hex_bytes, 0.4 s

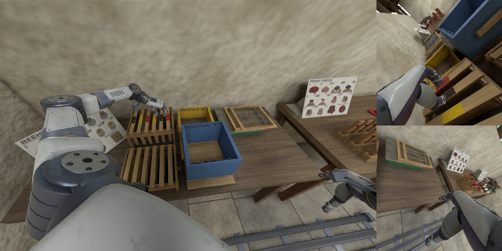R 445 439 130, 0 100 0, 58 0 81, 96, tips 15 -12 123, 24 106 124, 7 107 125, -10 40 66, -22 39 60. L -181 547 633, 8 98 16, -99 10 -10, 27, tips 15 -26 124, 23 -68 126, 6 -68 126, -10 -40 66, -22 -39 59. Base. Head 36 46. Camera 743, 0 72 70, 100 0 0

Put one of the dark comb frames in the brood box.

8008008008008008000008008008008008008008008008008008008008008008007E18519AF800800800B78800800800800800800800800800800800800800800800800800800800800
